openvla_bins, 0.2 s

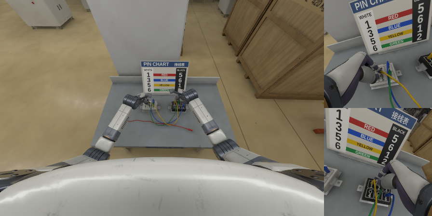R 107 -64 820, -27 47 84, 18 -83 53, 0, tips 13 41 126, 17 54 126, 7 44 66, -10 42 58, -22 41 52. L -102 -39 811, 37 44 82, 17 83 -53, 0, tips 13 -36 125, 17 -51 126, 7 -44 67, -10 -41 60, -21 -40 54. Base. Head 0 58. Camera 750, 0 -53 -85

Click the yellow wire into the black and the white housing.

128 128 128 128 128 128 0 128 128 128 128 128 128 128 128 128 128 128 128 128 128 128 128 130 131 128 128 128 0 128 128 128 128 127 128 128 128 129 128 128 128 128 128 128 128 128 128 128 128
